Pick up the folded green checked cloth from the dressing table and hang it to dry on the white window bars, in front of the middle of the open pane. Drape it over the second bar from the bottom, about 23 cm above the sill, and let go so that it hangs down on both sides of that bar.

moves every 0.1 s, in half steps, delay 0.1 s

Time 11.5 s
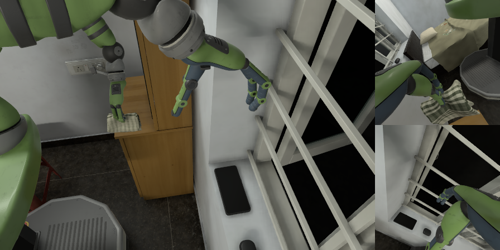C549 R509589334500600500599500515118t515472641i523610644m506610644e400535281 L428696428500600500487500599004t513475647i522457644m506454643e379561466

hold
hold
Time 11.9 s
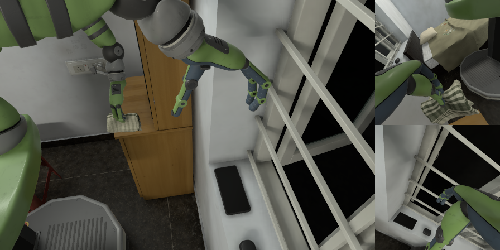C549 R509589334500600500599500515118t515472641i523610644m506610644e400535281 L428696428500600500487500599004t513475647i522457644m506454643e379561466

hold
hold
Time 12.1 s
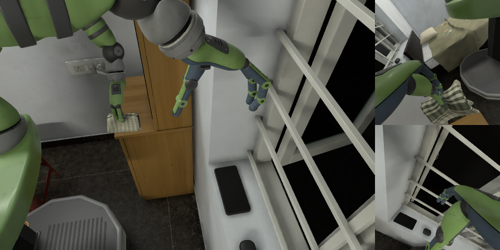C549 R509589334500600500599500515118t515472641i523610644m506610644e400535281 L428696428500600500487500599004t513475647i522457644m506454643e379561466

hold
hold
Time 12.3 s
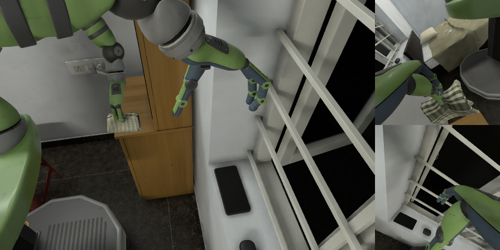C549 R509589334500600500599500515118t515472641i523610644m506610644e400535281 L428696428500600500487500599004t513475647i522457644m506454643e379561466

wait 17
L500496496
L508486477504496498500
L521472458505490497500
L539458432508480494500e509466457
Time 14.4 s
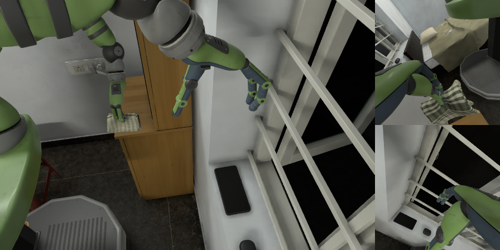C549 R509589334500600500599500515118t515472641i523610644m506610644e400535281 L428696428500600500486500599004t513475647i522457644m506454643e379560466

L556448418510472493500
L570444406511464490500
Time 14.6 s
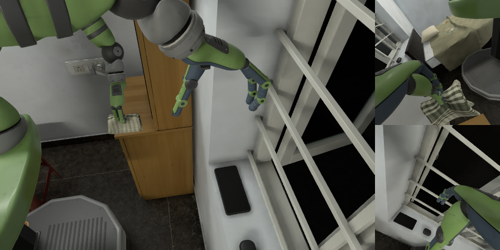C549 R509589334500600500599500515118t515472641i523610644m506610644e400535281 L431693424501600502483498598004t513475647i522457644m506454643e380558463

L581440401511458487500
L586438398510454485500
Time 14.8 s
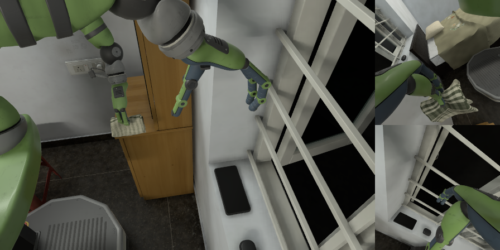C549 R509589334500600500599500515118t515472641i523610644m506610644e400535281 L436689417502600505474496597004t513475647i522457644m506454643e381555459

L591438398509452482500t503481499
L592438400506452481500
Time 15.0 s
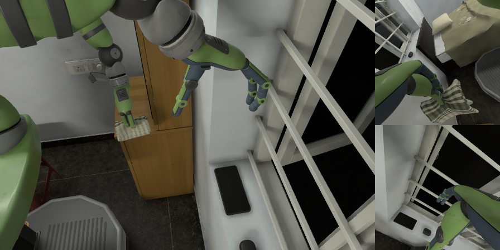C549 R509589334500600500599500515118t515472641i523610644m506610644e400535281 L443685410505600509463494593004t513475647i522457644m506454643e382552454

L592438400504452478500
L592438400500454475500
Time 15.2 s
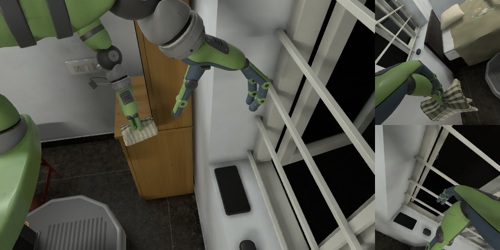C549 R509589333500600500599500515118t515472641i523610644m506610644e400535281 L450680403508599511451494587004t513475647i522457644m506454644e384549448

L590438401499454473500
L589438403497456472500e537502458
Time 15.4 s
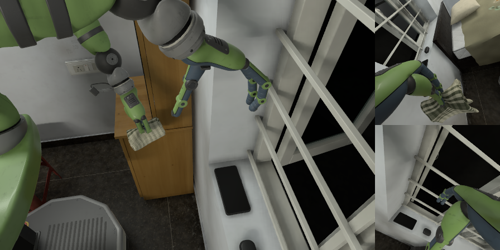C549 R509589333500600500599500515118t515472641i523610644m506610644e400535281 L458676395512598514440496580004t513475647i522457644m506454644e386547443

L587438404495458469500e541510462
L584440406492460468500e546518471
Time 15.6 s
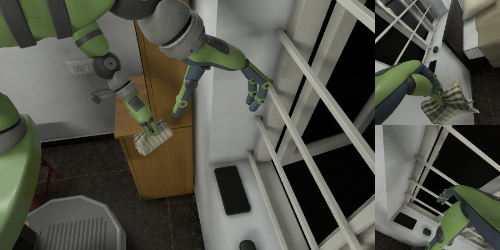C549 R509589333500600500599500515118t515472641i523610644m506610644e400535281 L465671388517597515431501572004t513475647i522457644m506454644e388547439

L582442407489462467500
L579442411487462466500
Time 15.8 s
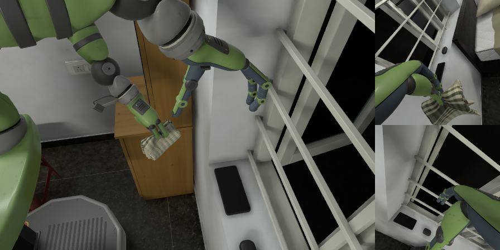C549 R509589333500600500599500515118t515472641i523610644m506610644e400535281 L472667381523596516424508565004t512475647i522457644m507454644e392548437

L576444412486464465500m499507497
L573446416484466461500
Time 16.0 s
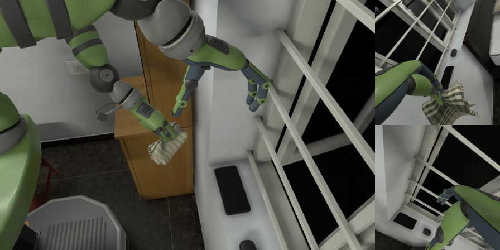C549 R509589333500600500599500515118t515472641i523610644m506610644e400535281 L479662374530594515419516556004t512475647i522457644m507454644e395549434

L569448416483468459500
L568450419481470460500t504481499
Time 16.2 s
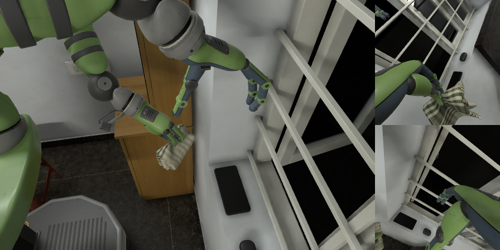C549 R509589333500600500599500515118t515472641i523610644m506610644e400535281 L485658367537592515416526547004t512474647i522457644m506454644e400551431

L565452423480472458500e563546453
L562452424480474458500i497512494e564550450
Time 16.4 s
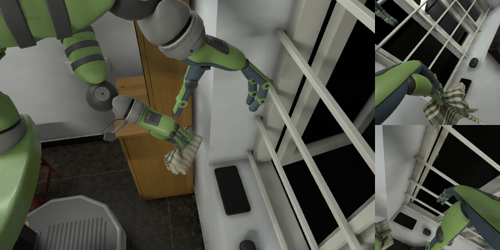C549 R509589333500600500599500515118t515472641i523610644m506610644e400535281 L491654361545588514416537539004t512474647i522457644m506454644e404554427

L559456428480476458500
L558458429479478457500t504481499m500508496
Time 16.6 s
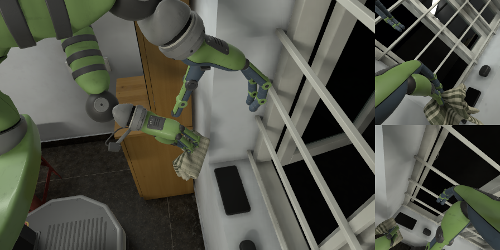C549 R509589333500600500599500515118t515472641i523610644m506610644e400535281 L497651355553584513418548531004t512474646i522457644m506454644e409558424

L558460433479478457500
L559462435478480455500
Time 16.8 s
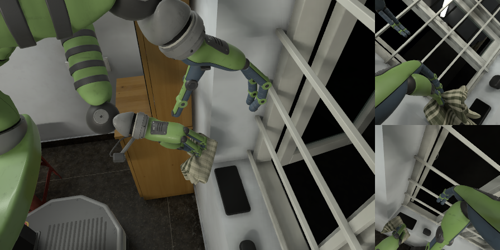C549 R509589333500600500599500515118t515472641i523610644m506610644e400535281 L502647350561578513421558523003t512474646i522457644m506454644e413561419

L558462438478480455500i497512494
L561466441478482455500t504480499
